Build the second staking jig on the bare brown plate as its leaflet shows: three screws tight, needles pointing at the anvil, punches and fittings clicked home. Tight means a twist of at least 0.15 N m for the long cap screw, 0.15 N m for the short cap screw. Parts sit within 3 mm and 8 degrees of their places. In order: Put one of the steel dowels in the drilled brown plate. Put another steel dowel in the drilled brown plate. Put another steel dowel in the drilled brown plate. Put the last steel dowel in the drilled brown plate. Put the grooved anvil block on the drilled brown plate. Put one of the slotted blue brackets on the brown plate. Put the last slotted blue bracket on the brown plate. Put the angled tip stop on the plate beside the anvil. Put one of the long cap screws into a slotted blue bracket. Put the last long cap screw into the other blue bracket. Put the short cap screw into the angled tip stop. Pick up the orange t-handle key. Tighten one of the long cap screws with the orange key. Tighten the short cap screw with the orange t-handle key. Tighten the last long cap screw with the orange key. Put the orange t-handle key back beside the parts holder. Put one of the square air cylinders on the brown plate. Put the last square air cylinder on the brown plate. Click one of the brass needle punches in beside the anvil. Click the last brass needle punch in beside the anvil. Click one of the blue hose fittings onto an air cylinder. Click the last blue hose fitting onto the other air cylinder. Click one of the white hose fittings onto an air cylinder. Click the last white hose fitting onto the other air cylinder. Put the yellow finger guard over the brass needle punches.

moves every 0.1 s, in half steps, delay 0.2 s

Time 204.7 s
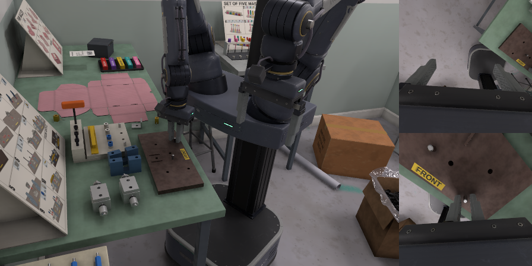C532 R490654484500600500409500542016e482521508 L541591400500600500425500566110e591510456

R486464498
R457454491
R427462481500500500508
R401482474
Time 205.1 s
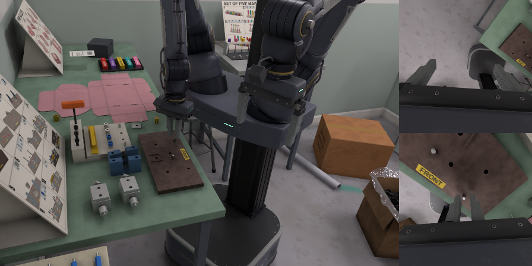C532 R488648483500600500409500542016e480519513 L541591400500600500425500566110e591510456

R383498468
R383504468
R398508471
R423514480
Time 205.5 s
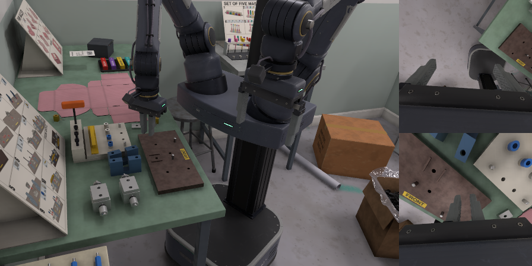C532 R465645477500600500409500542023e467520520 L541591400500600500425500566110e591510456

R454516488
R483510495
R498504501
hold
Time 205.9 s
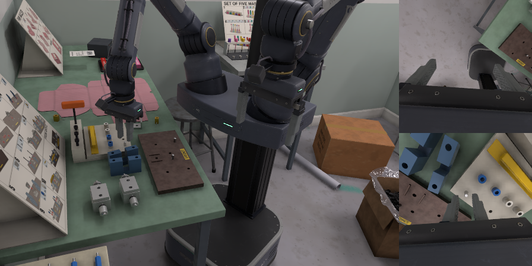C532 R451648472501600500409500542024e458527520 L541591400500600500425500566110e591510456

hold
hold
R500510500
R500522500500502500500
R498522501
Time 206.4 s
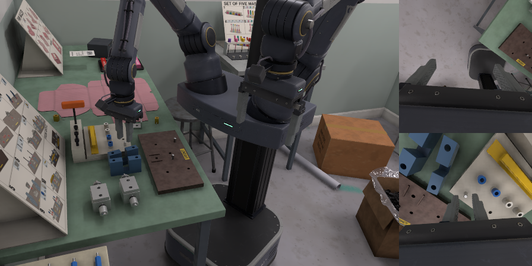C532 R451648473500600500409500542024e458527519 L541591400500600500425500566110e591510456

R500514503
hold
R501500502
hold
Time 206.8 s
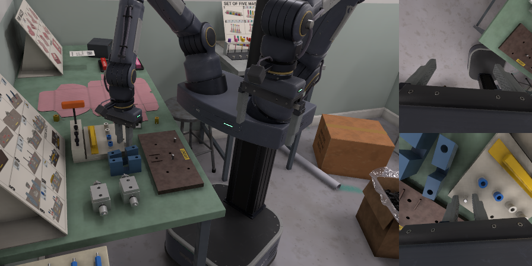C532 R451652472500600500410500543024e457529517 L541591400500600500425500566110e591510456

R501500502498500501476
hold
hold
hold
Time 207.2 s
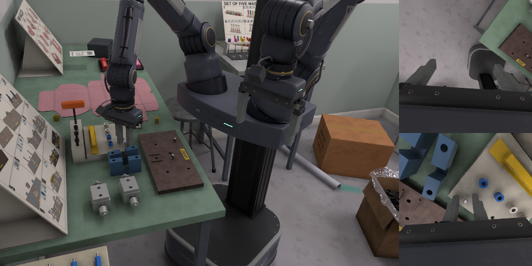C532 R451653472500600499410500543024e458529516 L541591400500600500425500566110e591510456

hold
hold
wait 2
R501480502
R504462502e503482523
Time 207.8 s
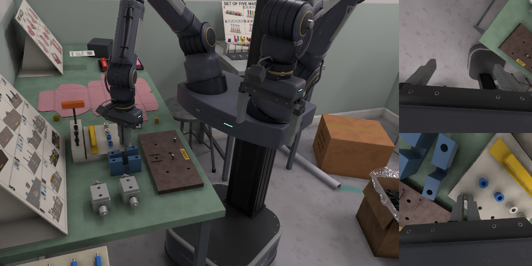C532 R451653472500600499410500543006e458529516 L541591400500600500425500566110e591510456

R527454499e515476522
R555458495502500499500
R584478490
R603500488
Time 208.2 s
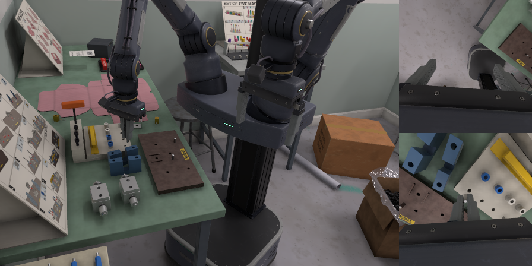C532 R455645472500600499410500543006e459526520 L541591400500600500425500566110e591510456

R610510487
R607514487
R585518491
R557520495
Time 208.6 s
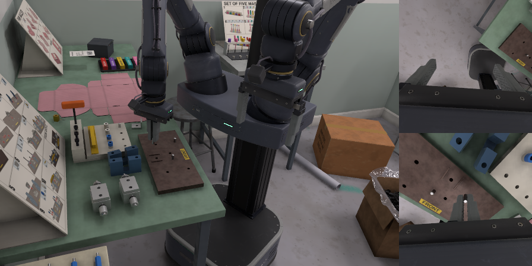C532 R477645469500600500410500543006e470522514 L541591400500600500425500566110e591510456

R529514498
R507506499
R498502501
hold
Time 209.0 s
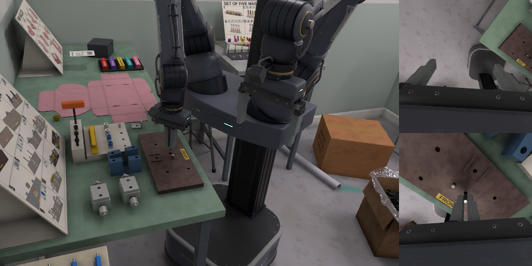C532 R488649467500600500410500543006e478523507 L541591400500600500425500566110e591510456

hold
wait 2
R500506503
R500512503500498500500
R500514503
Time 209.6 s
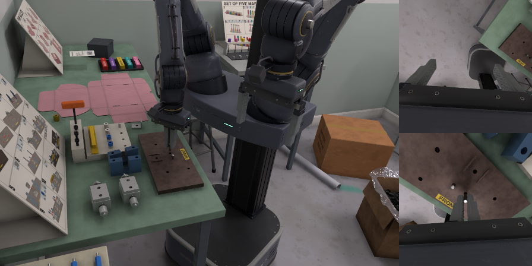C532 R488649467500600500410500543006e478524507 L541591400500600500425500566110e591510456

R500514503
R500514503
R500516503
hold
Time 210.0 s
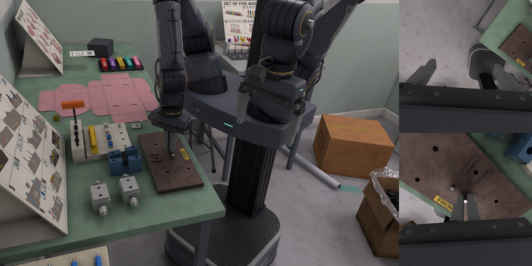C532 R488653467500600500409500542006e478525505 L541591400500600500425500566110e591510456

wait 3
R500500503500500500515
R500500503500500500510
hold
hold
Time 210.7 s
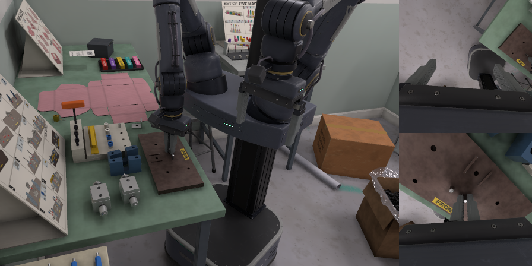C532 R488654467500600500409500542006e478527504 L541591400500600500425500566110e591510456

hold
hold
R501490502
R501474502
R487460513
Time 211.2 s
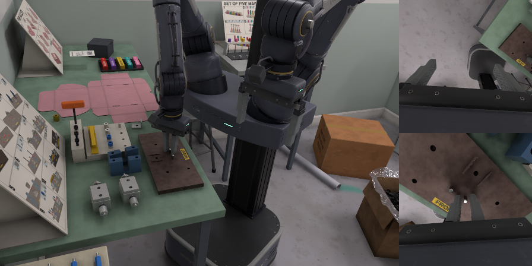C532 R487654467500600500409500542016e478527503 L541591400500600500425500566110e591510456

R461454528
R432462549500500500508
R410482566
R397496576
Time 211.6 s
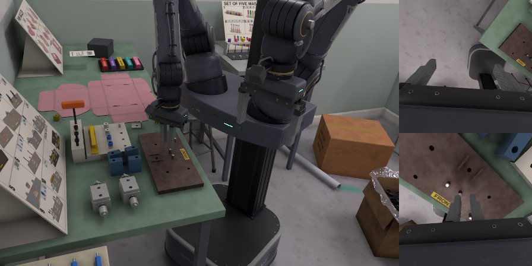C532 R484647470500600500409500542016e475522511 L541591400500600500425500566110e591510456

R394502579
R396502578
R393504577
R410508564
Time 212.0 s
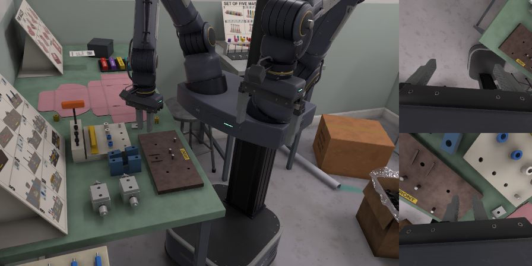C532 R466645483500600500409500542024e464519526 L541591400500600500425500566110e591510456

R432514549
R461516531
R484510512
R497504502
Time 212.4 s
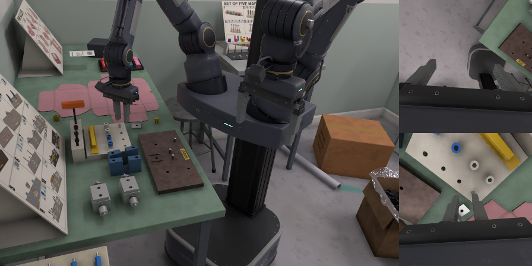C532 R443647499501600500409500542024e456521538 L541591400500600500425500566110e591510456

hold
hold
R501510502500502500500
R503522500
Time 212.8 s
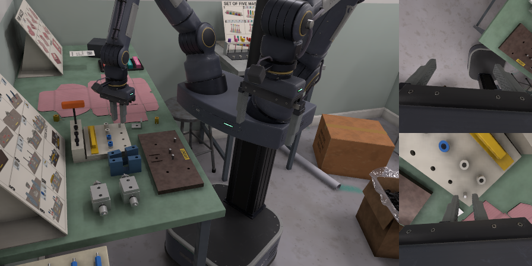C532 R441648501500600500409500542024e454522538 L541591400500600500425500566110e591510456

R503522500
R501514502
R501506502
hold
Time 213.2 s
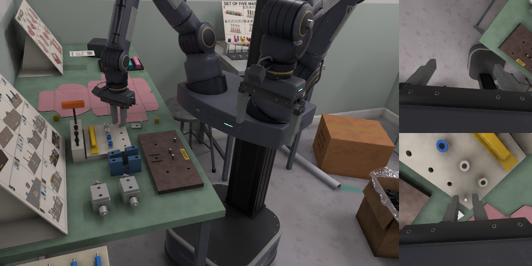C532 R441652501500600500410500543024e453524535 L541591400500600500425500566110e591510456

hold
R501498502500500500476
hold
hold
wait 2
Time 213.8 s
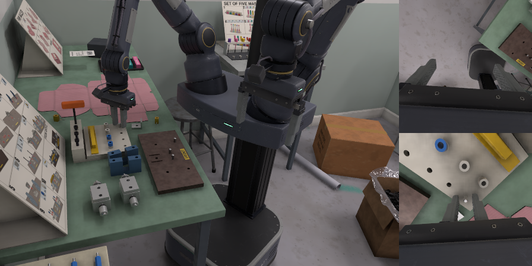C532 R441653501500600500410500543024e453524534 L541591400500600500425500566110e591510456

hold
hold
hold
R501482502
R504462499
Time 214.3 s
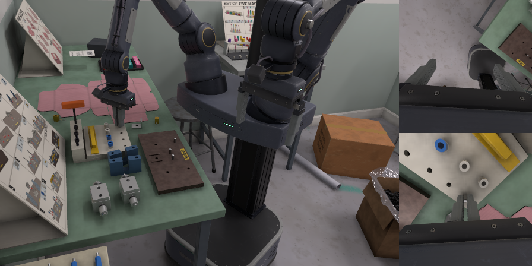C532 R441653501500600500410500543006e453524534 L541591400500600500425500566110e591510456

R524450481498498501500
R547452463500494500500
R574468442500492500500e527488476
R591488428500490500500
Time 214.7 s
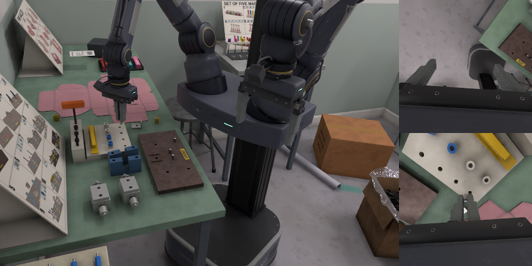C532 R444645498500600500409500542006e456521538 L541591400500600500425500566110e591510456

R597500423500488500500
R596500421500488500500
R598498420499488498500
R598500420499488498500
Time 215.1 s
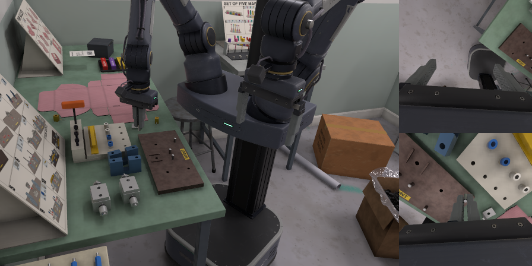C532 R461642484499600500406499535006e463519528 L541591400500600500425500566110e591510456

R599500422500488500500
R596500421498488501500
R596502421497488500500
R593508427499490498500
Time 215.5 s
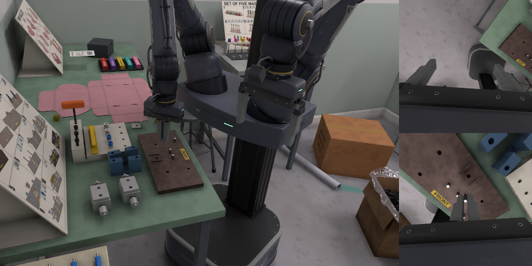C532 R485643464499600501403499526006e473522513 L541591400500600500425500566110e591510456

R567524447499492498500
R538536470499494498500
R517528486
R504510499
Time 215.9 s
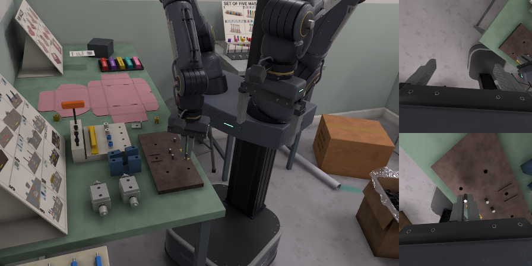C532 R502647450500600500402500519006e483528499 L541591400500600500425500566110e591510456

R500500503498500501500
hold
hold
R498500501
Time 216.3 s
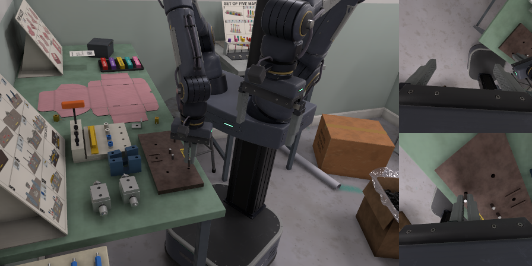C532 R503649449500600500402500518006e484531496 L541591400500600500425500566110e591510456

hold
R497504502
R497510502
R498514504
R500514503
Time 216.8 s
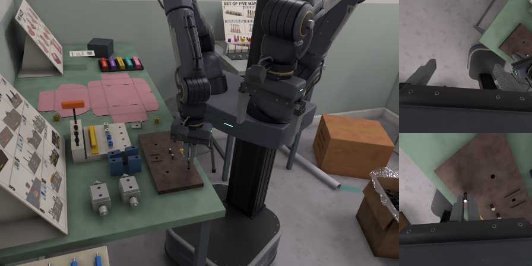C532 R503650448500600500402500518006e485531496 L541591400500600500425500566110e591510456

R500514503
R500520503
hold
hold
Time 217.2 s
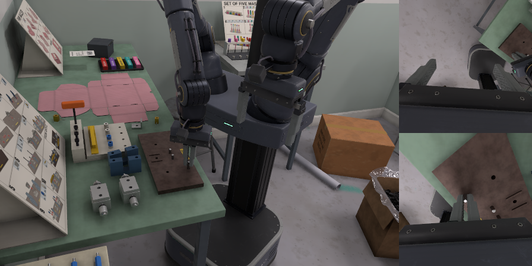C532 R503652449499600500402499518006e485532495 L541591400500600500425500566110e591510456

R501518504
hold
R501516504
R502510506
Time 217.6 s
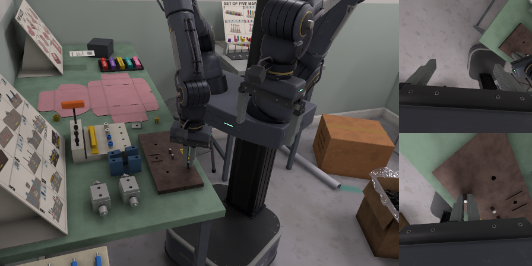C532 R503652448499600499402499518006e485532494 L541591400500600500425500566110e591510456

R501506507
R502504506
R504504505502500499500
hold
R504504502
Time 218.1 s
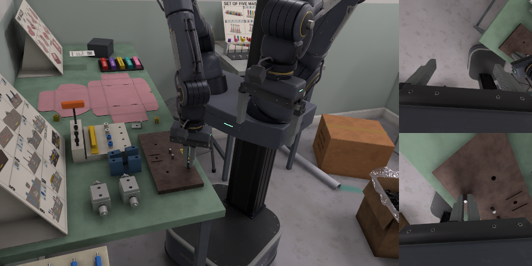C532 R503652448499600499402499518006e485532495 L541591400500600500425500566110e591510456

R500502500
R497498500
R496498501
hold
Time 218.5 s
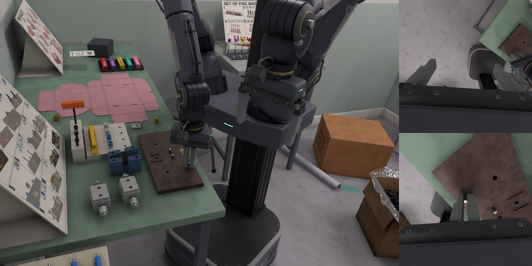C532 R503653448500600500402500518006e485533494 L541591400500600500425500566110e591510456

R495498504
R497498505
hold
R499498506
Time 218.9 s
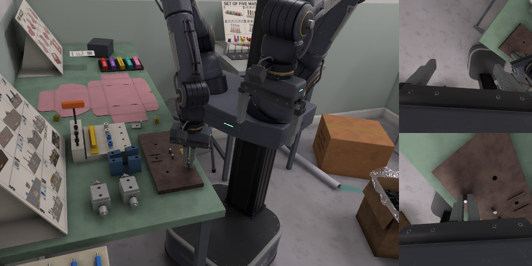C532 R503653449500600500402500518007e484533494 L541591400500600500425500566110e591510456

R500498503
hold
R498498501
hold
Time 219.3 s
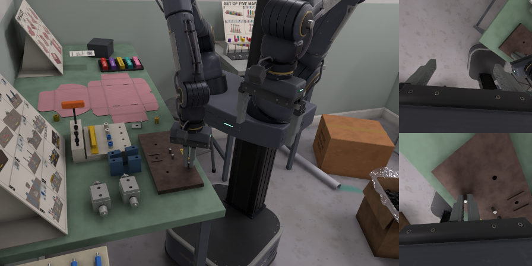C532 R503653449500600500402500518007e485533494 L541591400500600500425500566110e591510456

hold
R498504501
R498510501
R498508501
hold
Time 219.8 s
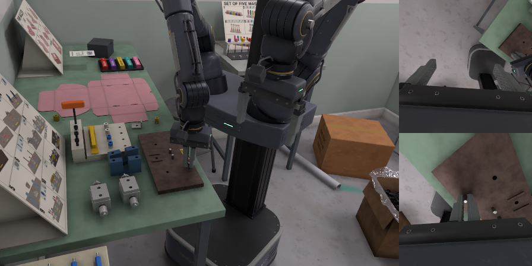C532 R503653449500600500402500518007e484533494 L541591400500600500425500566110e591510456

hold
R500500503500500500514
R500500503500500500510
hold
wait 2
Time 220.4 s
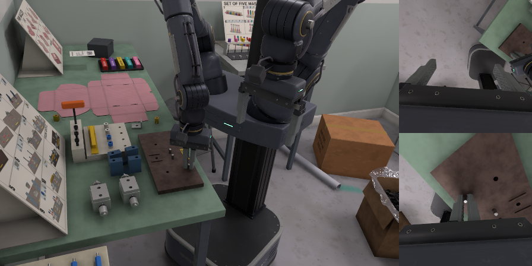C532 R503654449500600500402500518007e485534493 L541591400500600500425500566110e591510456

R500498503
R500496503
R500484503
R498466501
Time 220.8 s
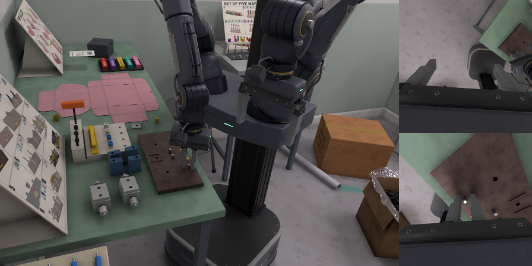C532 R503654449500600500402500518017e485534493 L541591400500600500425500566110e591510456

R491438505
R479414512500500500518e474458554
R453406524
R427414537
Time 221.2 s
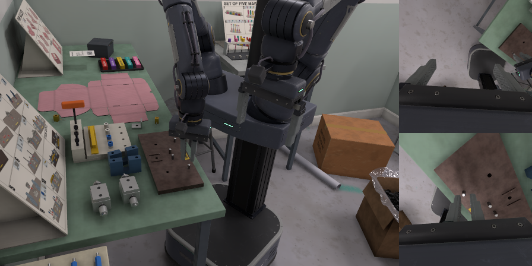C532 R502647449500600500402500518017e483530498 L541591400500600500425500566110e591510456

R409432546
R394448550
R389466552
R385476555
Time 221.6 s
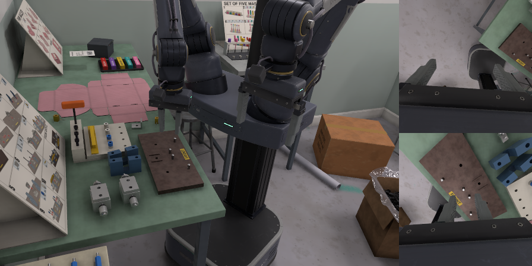C532 R487628456500600500402500518035e474520515 L541591400500600500425500566110e591510456

R388486555500502500500
R384490556
R385496555
R381498556
